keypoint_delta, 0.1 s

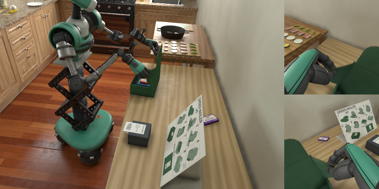R 79 724 1287, 63 70 34, 49 -1 -87, 0, tips 16 40 123, 21 54 124, 5 53 126, -12 50 121, -27 52 110. L 149 722 1601, 43 70 -57, -81 1 -59, 0, tips 16 -44 122, 21 -56 125, 4 -58 126, -13 -53 122, -27 -55 110. Base. Camera 935, 3 57 82, 100 -5 0

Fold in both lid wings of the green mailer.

R484506528516498480510499477t500508497i499497498m500492496r500499499l500500500 L473508480523496512519496516t501491497i499507498m500506497r500500500l500499500 B500500500
